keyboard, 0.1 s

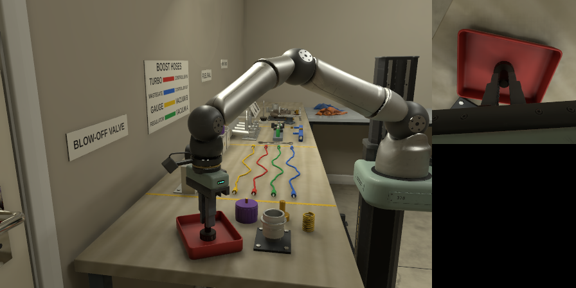R -25 350 729, 0 100 0, -55 0 83, 14. Base. Camera 400, 0 23 97, 100 1 0

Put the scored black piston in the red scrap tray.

> z26
